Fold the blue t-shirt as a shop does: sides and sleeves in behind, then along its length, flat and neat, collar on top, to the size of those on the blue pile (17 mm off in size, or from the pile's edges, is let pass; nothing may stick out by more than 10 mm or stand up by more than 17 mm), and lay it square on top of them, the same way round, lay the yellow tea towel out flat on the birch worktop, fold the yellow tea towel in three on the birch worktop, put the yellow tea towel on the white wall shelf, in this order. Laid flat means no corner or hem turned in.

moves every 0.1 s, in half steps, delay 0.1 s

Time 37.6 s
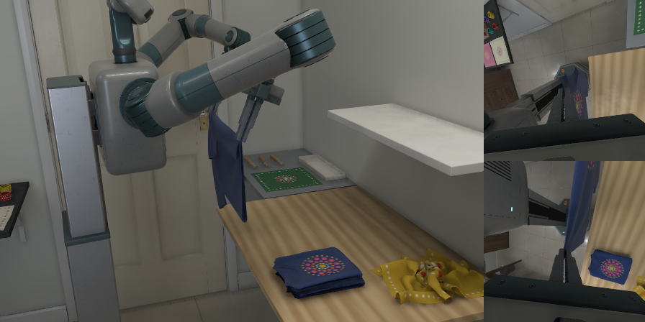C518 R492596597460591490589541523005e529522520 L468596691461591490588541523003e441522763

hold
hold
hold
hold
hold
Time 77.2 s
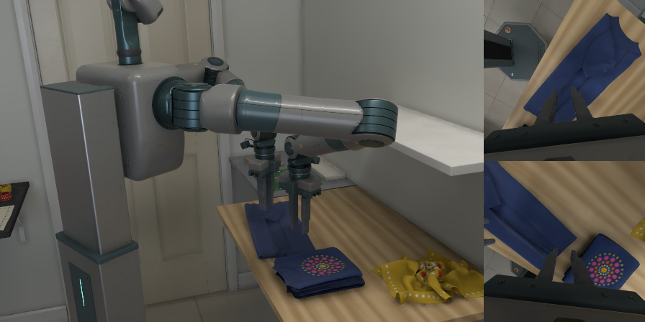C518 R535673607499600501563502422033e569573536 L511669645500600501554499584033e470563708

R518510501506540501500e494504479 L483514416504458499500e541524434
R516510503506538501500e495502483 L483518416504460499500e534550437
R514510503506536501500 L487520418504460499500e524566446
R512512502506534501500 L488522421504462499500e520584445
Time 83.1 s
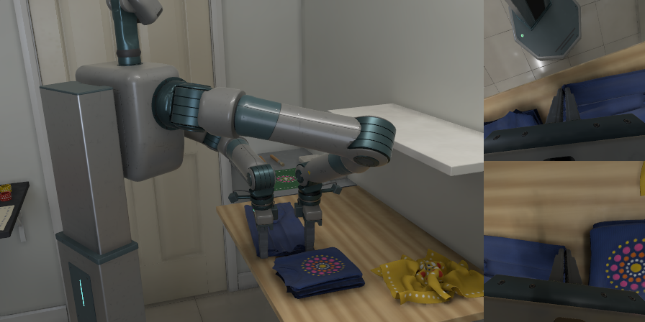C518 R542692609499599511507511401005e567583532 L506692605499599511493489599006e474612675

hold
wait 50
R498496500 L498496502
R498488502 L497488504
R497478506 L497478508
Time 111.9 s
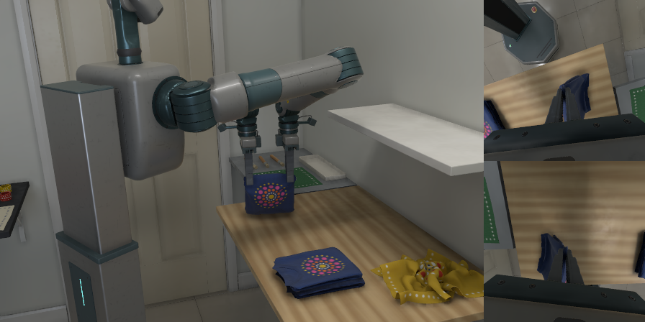C518 R534655674500600500507500400009e563548604 L498654671500600500494500600007e441589734

R483416481500506500500 L482416488500506502500e509444506
R482422478498508502500 L482422488500508502500
R479432472494514501500 L478430486496516501500
R476436465492522501500 L477436483492522501500
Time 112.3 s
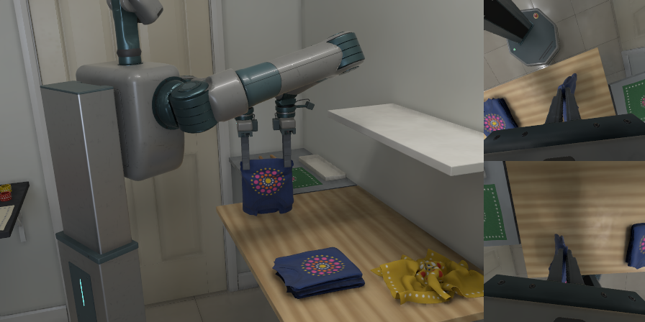C518 R531640671500600500503500400009e563539600 L496640670500600500497500600007e443579735

R472440454489528502500 L473442483489528502500
R467444447489530502500 L471444478489530502500
R465450437487530502500 L470450476489530502500
R464456432487532502500 L470456474489530502500
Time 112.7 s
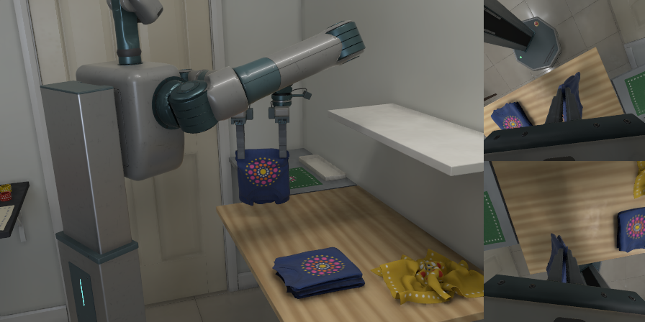C518 R527630664499600496490496401008e562532596 L492630667499600495511505599007e442574736

R462464430487532502500e494466477 L468464474489530502500
R462472432489530502500 L470472474489530502500
R463482434489528504500 L470482474489530504500
R463490438489528504500 L474490475489528504500
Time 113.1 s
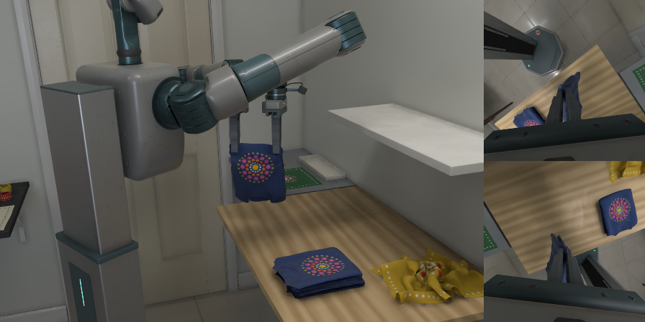C518 R521624653497599490472490405008e561525591 L487624663497599490528511595007e441572737

R464496440489528506500 L476496475491528506500
R466498443489528506500 L478498474491526506500
R467498445489526506500 L480500474491526506500
R467498447489524506500 L480500474491524506500
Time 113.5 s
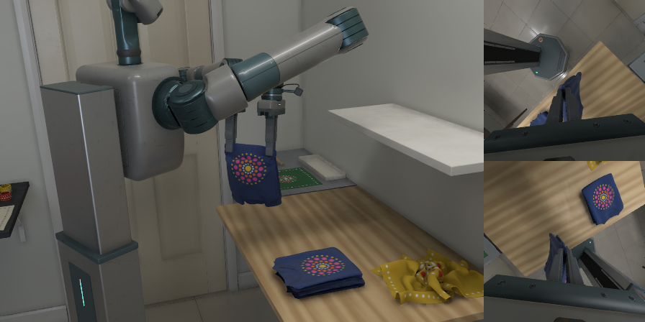C518 R515623643492599485458483411008e562524586 L483623659492599485542517589007e442574736

R468498451491522504500 L480498474491524504500
R468498453491522504500 L482498476491522504500
R472498456493520505500 L484498477493520505500
R473498458493520505500 L486498477493518505500
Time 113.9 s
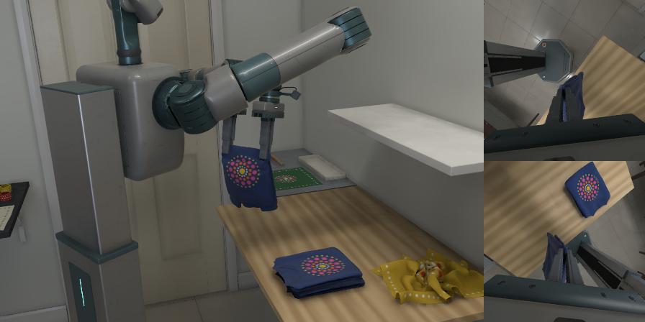C518 R510623635487597481447477418008e563524583 L481623654486597481554523581007e443576735

R475498461493518505500 L488498479493518503500
R476498465493516503500 L488498479493516503500
R477498469493514503500 L489500482495514503500
R479498472493512503500e499494492 L489500484495512503500
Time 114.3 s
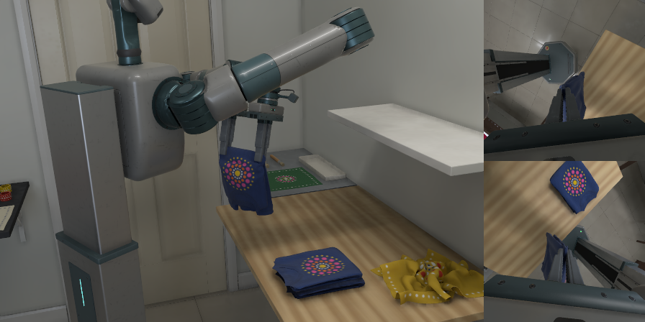C518 R506623628482596480439473425008e564524579 L479623651482596479561528574007e445577733

R482498474495512503500e500498490 L490500486495512503500
R484498479495510503500 L492498488496510501500
R488498488 L493498493
hold
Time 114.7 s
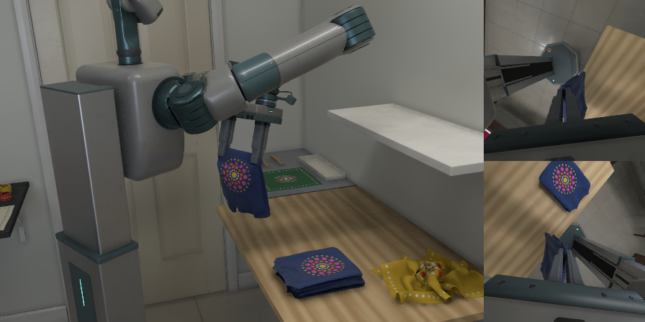C518 R503623624479595478435470430008e564523577 L478623648479595478565531569007e447579732

hold
hold
hold
hold
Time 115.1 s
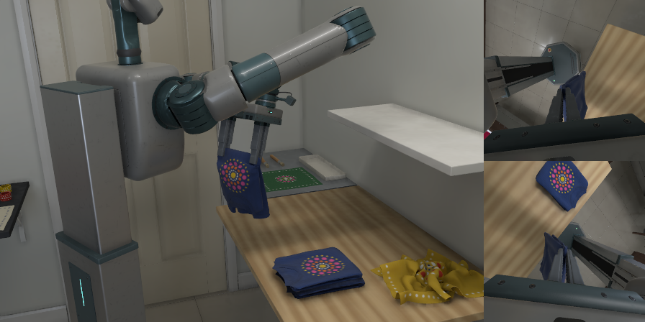C518 R503623623478595478434469431008e564523577 L477623648479595478566531568007e447579732

hold
R496498499
hold
hold
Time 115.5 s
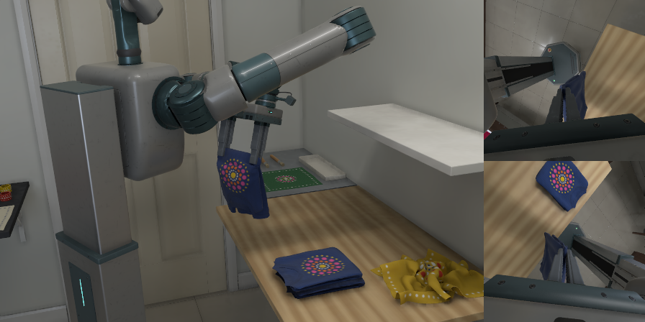C518 R503623623478595478434469431008e564523577 L477623648479595478566531568007e447579732

hold
hold
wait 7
B500500499
B500497492
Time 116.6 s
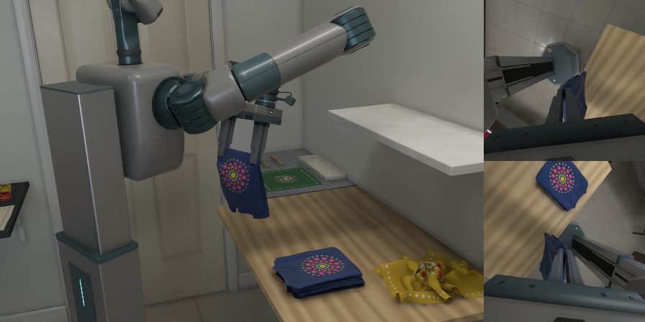C518 R503623623478595478434469431008e564523577 L477623648479595478566531568007e447579732

B499492480
B498486465
B497481452
B496477441
